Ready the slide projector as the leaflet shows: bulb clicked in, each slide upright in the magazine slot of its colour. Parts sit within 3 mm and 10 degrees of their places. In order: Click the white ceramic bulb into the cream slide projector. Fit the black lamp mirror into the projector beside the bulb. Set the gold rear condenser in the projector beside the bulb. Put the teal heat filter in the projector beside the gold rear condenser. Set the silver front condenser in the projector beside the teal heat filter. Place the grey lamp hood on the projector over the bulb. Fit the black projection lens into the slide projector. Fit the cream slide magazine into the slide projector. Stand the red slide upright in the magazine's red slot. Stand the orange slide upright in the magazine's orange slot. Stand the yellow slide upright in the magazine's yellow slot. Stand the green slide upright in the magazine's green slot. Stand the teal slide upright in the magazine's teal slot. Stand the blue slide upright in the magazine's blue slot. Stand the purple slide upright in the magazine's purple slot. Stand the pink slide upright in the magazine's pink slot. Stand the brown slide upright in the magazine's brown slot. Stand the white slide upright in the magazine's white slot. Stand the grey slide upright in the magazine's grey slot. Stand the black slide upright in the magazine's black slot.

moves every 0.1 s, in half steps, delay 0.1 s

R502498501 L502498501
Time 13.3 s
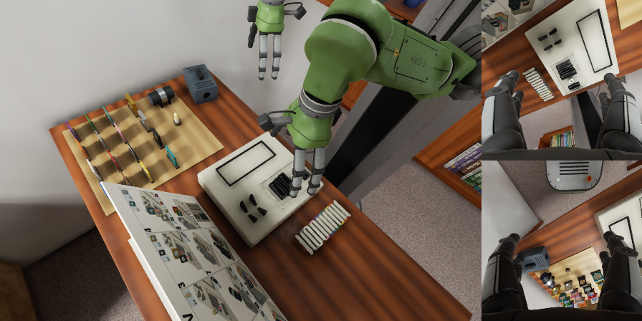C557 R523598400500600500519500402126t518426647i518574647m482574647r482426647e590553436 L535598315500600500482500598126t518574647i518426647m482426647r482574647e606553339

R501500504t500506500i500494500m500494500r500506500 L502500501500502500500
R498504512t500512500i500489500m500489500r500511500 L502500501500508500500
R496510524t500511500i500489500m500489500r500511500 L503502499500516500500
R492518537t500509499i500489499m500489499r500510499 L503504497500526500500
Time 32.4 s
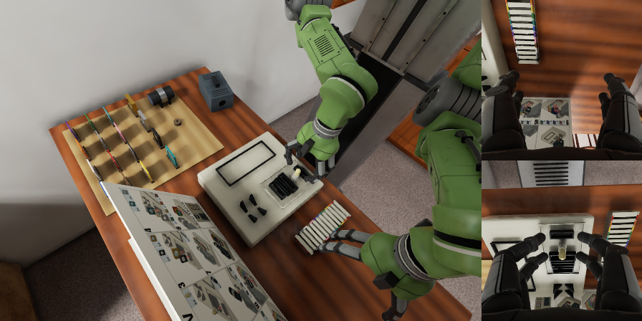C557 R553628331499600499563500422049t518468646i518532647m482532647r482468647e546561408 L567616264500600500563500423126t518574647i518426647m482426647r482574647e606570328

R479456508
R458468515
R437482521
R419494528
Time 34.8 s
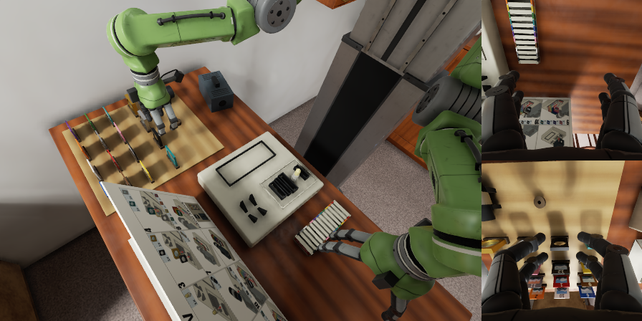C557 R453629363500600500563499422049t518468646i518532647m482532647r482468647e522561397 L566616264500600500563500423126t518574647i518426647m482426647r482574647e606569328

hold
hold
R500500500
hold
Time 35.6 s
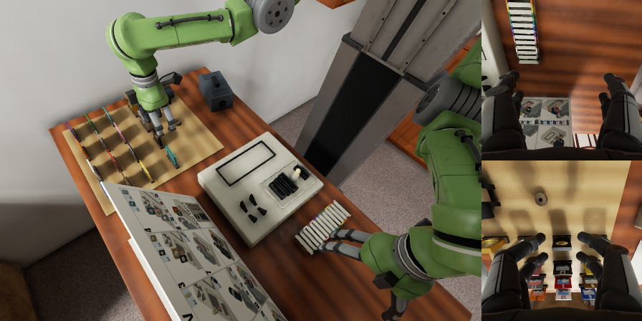C557 R452631363500600500563500422049t518468646i518532647m482532647r482468647e521561397 L566616264500600500563500423126t518574647i518426647m482426647r482574647e606569328

R501526502
R500532500
R502528501
R502516501500498500500
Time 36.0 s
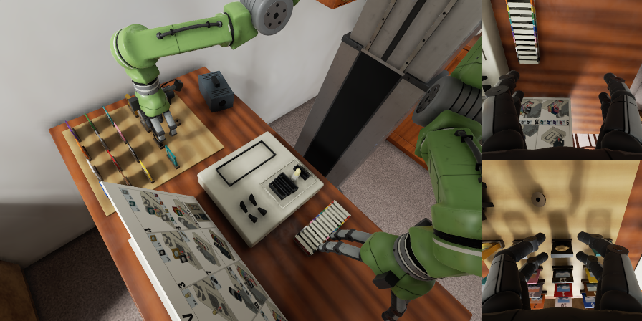C557 R452637363500600500563500422049t518468646i518532647m482532647r482468647e520562396 L566616264500600500563500423126t518574647i518426647m482426647r482574647e606569328

R502508501
R501502502500500500500
R501500502
hold
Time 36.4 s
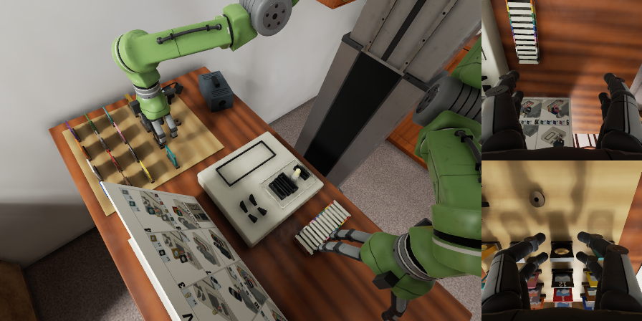C557 R452639363500600500563500423049t518468646i518532647m482532647r482468647e520562396 L566616264500600500563500423126t518574647i518426647m482426647r482574647e606569328

hold
Rt500505500i500495500m500495500r500505500
hold
Ri500495500m500495500r500505500
Rt500501500m500498500
Rt500506499i500492498m500492498r500508498
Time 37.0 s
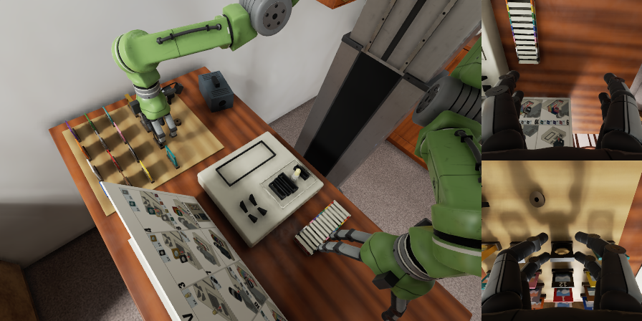C557 R452639363500600500563500423040t518472646i518528647m482528647r482472647e520562396 L566616264500600500563500423126t518574647i518426647m482426647r482574647e606569328

Rt500501500i500498500m500498500r500502500
Rt500505499i500492498m500491498r500508498
Rt500499501i500502501m500499501r500501501
R502494501m500498500r500501500
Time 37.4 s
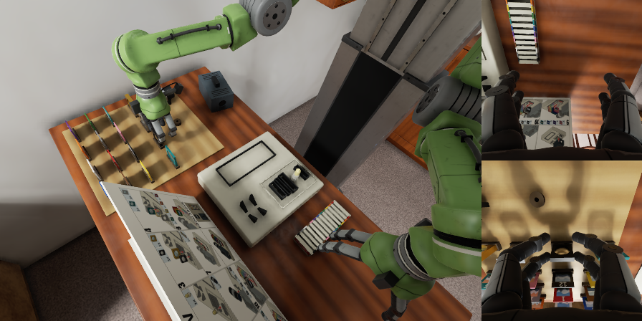C557 R452639363500600500563500423032t518475646i518523646m482527646r482474646e520562396 L566616264500600500563500423126t518574647i518426647m482426647r482574647e606569328

R502486501
R504474499
R509460498r500502500
R526458495m500497500
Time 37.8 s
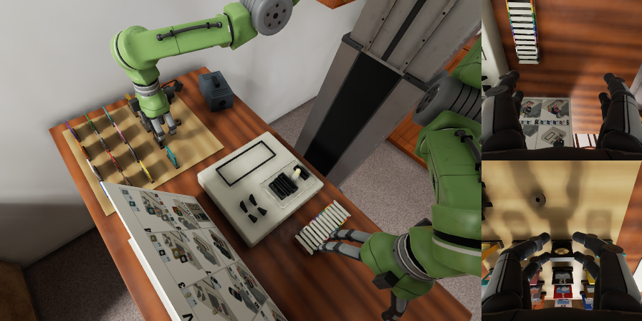C557 R452636363500600500563500423034t518474647i518525647m482527647r482473647e521562396 L566616264500600500563500423126t518574647i518426647m482426647r482574647e606569328

R553464491502500501500r500503500
R578472484m500497499r500503499
R594476478502500501500m500497499r500504499
R604480475502500501500
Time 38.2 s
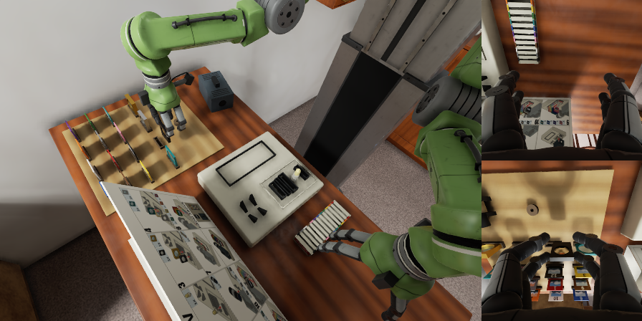C557 R462628360499600501563501423035t518474647i518525647m482526647r482473647e529562399 L566616264500600500563500423126t518574647i518426647m482426647r482574647e606569328

R607484476502500501500m500496499r500504499
R609488476502500501500
R609488476502500501500
R607488476502500499500r500505499
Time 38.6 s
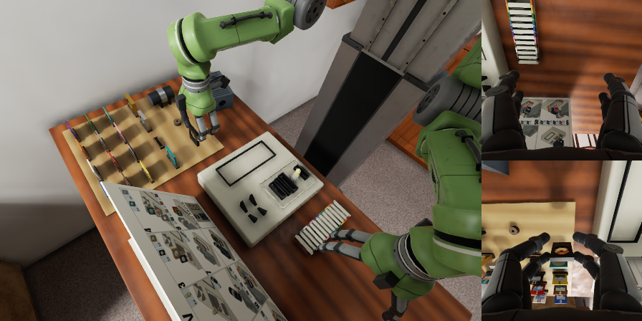C557 R485624355497600502563504423035t518474647i518525647m482526647r482473647e543562406 L567616264500600500563500423126t518574647i518426647m482426647r482574647e606569328

R607488476502500499500
R607490476502500501500e514498529 Le500498500
R609490476502500501500m500495499r500505498
R609490476502500499500
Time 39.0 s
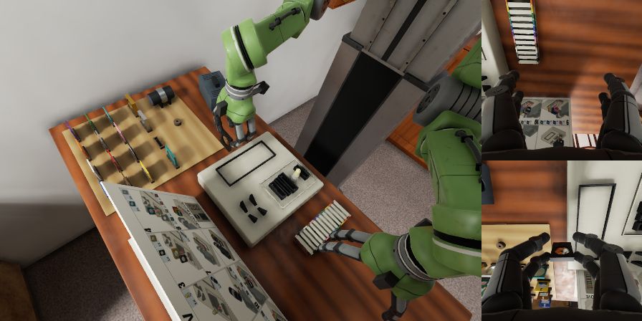C557 R508621349495600505563507423035t518474647i518525647m482526647r482474647e549560414 L566616264500600500563500423126t518574647i518426647m482426647r482574647e606569328

R609490476502500499500
R609492476502500499500
R610494474502500499500r500505499
R603496476502500501500
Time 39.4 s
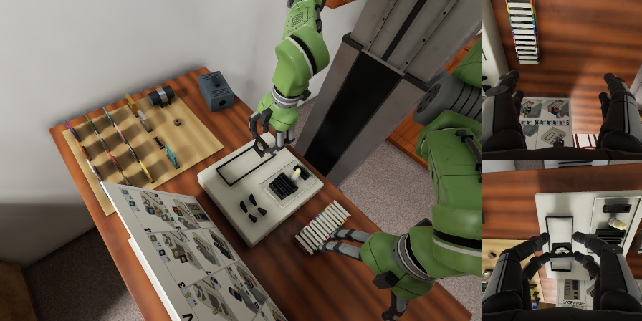C557 R531619344494600507563509423035t518474647i518525647m482526647r482474646e547558416 L566616264500600500563500423126t518574647i518426647m482426647r482574647e606569328

R590498479
R574502484501500498500m500494499r500506499
R556504487m500494498
R540510493501500498500
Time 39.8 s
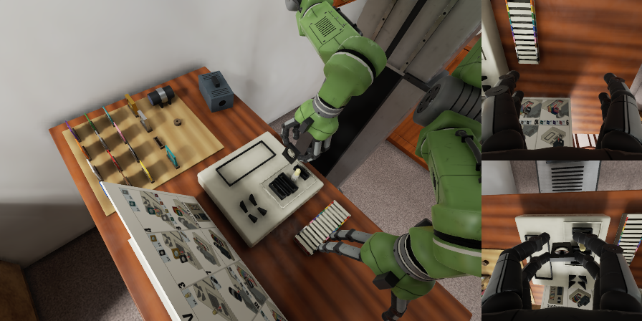C557 R550619339492599508563511423035t518474647i518525647m482526647r482474646e546557411 L567616264500600500563500423126t518574647i518426647m482426647r482574647e606569328

R521512498
R508510500
R504506501m500494499
hold
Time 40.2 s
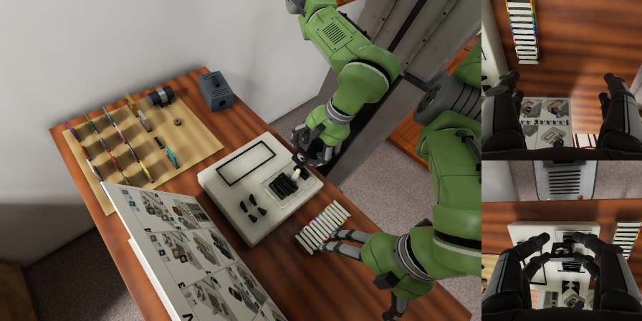C557 R555621338493599508563511423035t518474647i518525647m482526646r482474646e546557409 L567616264500600500563500423126t518574647i518426647m482426647r482574647e606569328

Rr500507499
hold
Rm500493499
hold
hold
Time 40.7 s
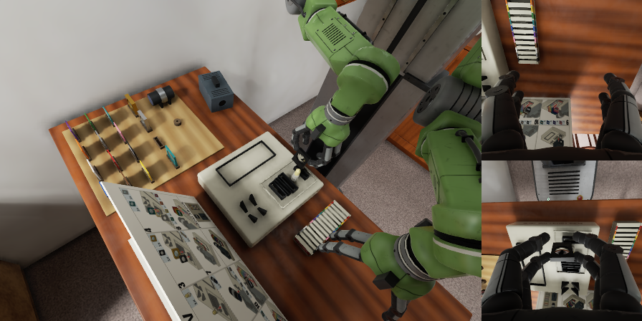C557 R556621338493599508563510423035t518474647i518525647m482526647r482474647e546557409 L567616264500600500563500423126t518574647i518426647m482426647r482574647e606569328

R509504492
R518508482502502499500
R518508482
R512508487m500492498
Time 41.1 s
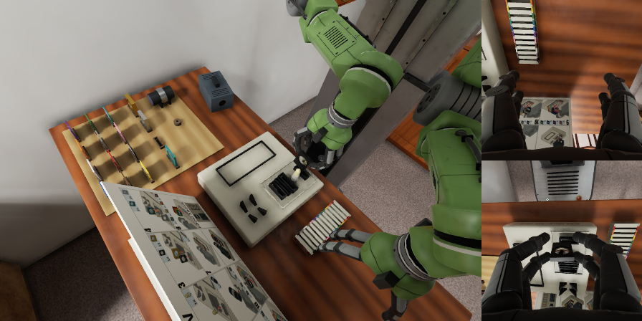C557 R557622336494599509563511423035t518474647i518525647m482526647r482474647e547558406 L566616264500600500563500423126t518574647i518426647m482426647r482574647e606569328

R506508493
R502510501
R502508501
R502504499r500508498
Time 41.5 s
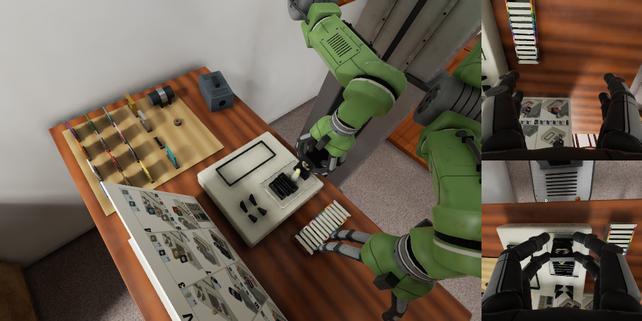C557 R559625334494599510563511423035t518474647i518525647m482526647r482474647e547558403 L567616264500600500563500423126t518574647i518426647m482426647r482574647e606569328

R502504501497500497500
R499506504493500496500
R496508505492500493500
R496508507492500493500
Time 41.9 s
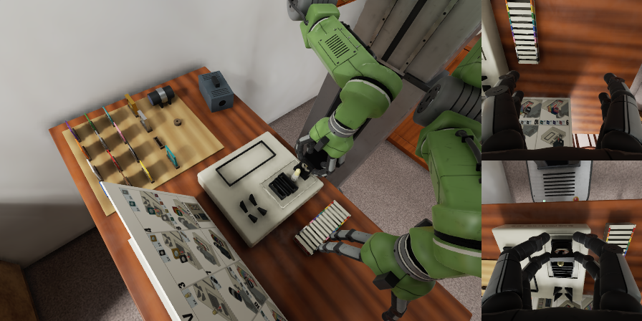C557 R559626334496600507563508423035t518474647i518525647m482526647r482474647e547559405 L567616264500600500563500423126t518574647i518426647m482426647r482574647e606569328

R497508510492500493500
R498506508491500495500
Rm500492498
R499502502m500491497
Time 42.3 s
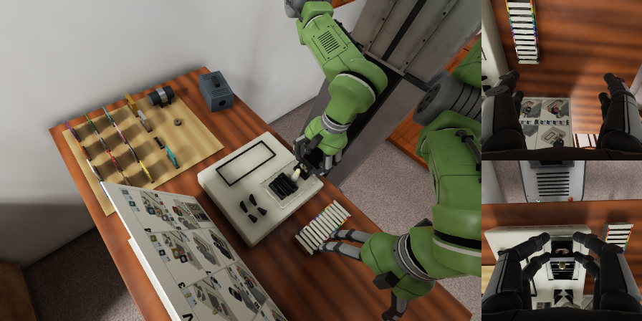C557 R558628335500600501563501422035t518474647i518525647m482526647r482474647e546560410 L566616264500600500563500423126t518574647i518426647m482426647r482574647e606569328

hold
hold
R501500502501500498500r500509498
hold
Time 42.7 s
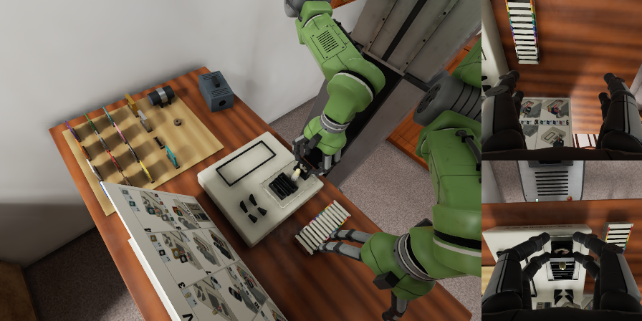C557 R558628335500600500563500422035t518474647i518525647m482526646r482474647e546560410 L567616264500600500563500423126t518574647i518426647m482426647r482574647e606569328

hold
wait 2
Rt500495500i500506500m500497499r500503498
R499498502t500489500i500511500m500504499r500496498
Rt500487500i500513500m500510500r500491499
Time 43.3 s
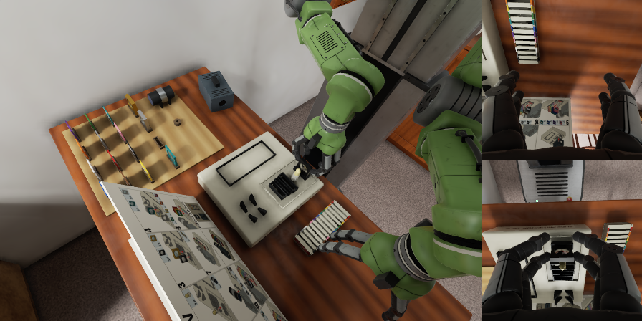C557 R558628335501600501563500422036t518474647i518526647m482526646r482474647e546560410 L567616264500600500563500423126t518574647i518426647m482426647r482574647e606569328

Rm500512500r500489500
Rr500490501
hold
Rm500503501
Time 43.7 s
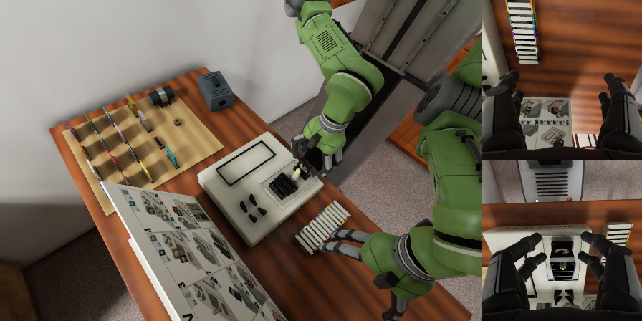C557 R558628335501600501563500422061t518461647i518538647m482537646r482464646e546560410 L567616264500600500563500423126t518574647i518426647m482426647r482574647e606569328

Ri500501500
hold
R502498501
R502494501
R499488502
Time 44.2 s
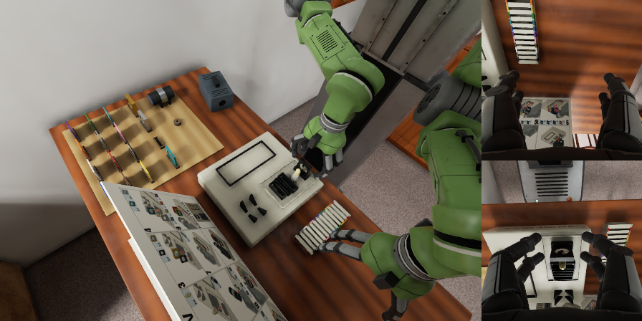C557 R558628335501600501563500422062t518461647i518539647m482540647r482461646e546560410 L567616264500600500563500423126t518574647i518426647m482426647r482574647e606569328

R499476502
R499458502
R489454507
R469464514
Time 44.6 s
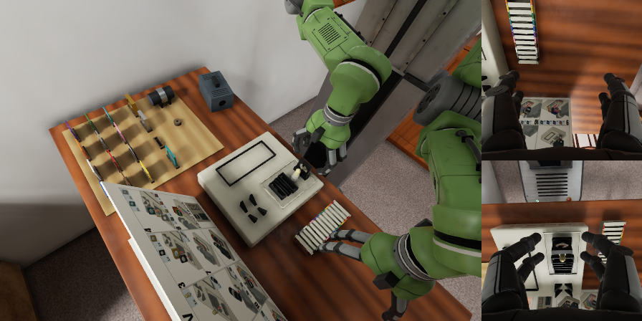C557 R558621335501600500563499422062t518461647i518539647m482540647r482461646e546558411 L567616264500600500563500423126t518574647i518426647m482426647r482574647e606569328

R445478523
R424488532
R411496540e509506534 Le500498500
R402500542
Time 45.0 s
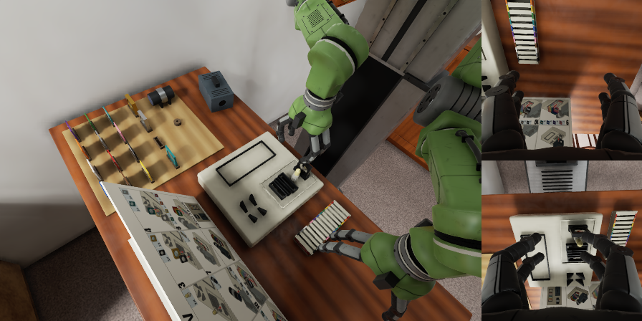C557 R545617340502600500563499422062t518461647i518539647m482540647r482461646e546557416 L566616264500600500563500423126t518574647i518426647m482426647r482574647e606569328

R398502543
R398506543
R398506541501500504500
R398506541
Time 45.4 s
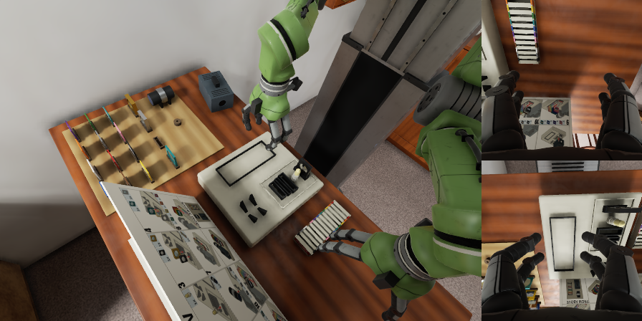C557 R522617349502600500563499422062t518461647i518539647m482540647r482461646e550558420 L566616264500600500563500423126t518574647i518426647m482426647r482574647e606569328

R398506543
R398508543
R398508543
R398508543
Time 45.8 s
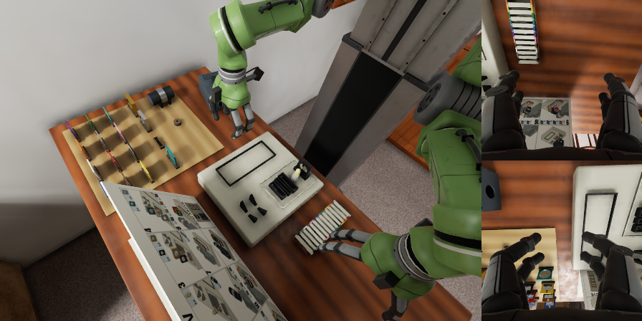C557 R500619358502600500563499422062t518461647i518539647m482540647r482461646e552560415 L567616264500600500563500423126t518574647i518426647m482426647r482574647e606569328

R398508541
R396508540
R396508542
R396506542
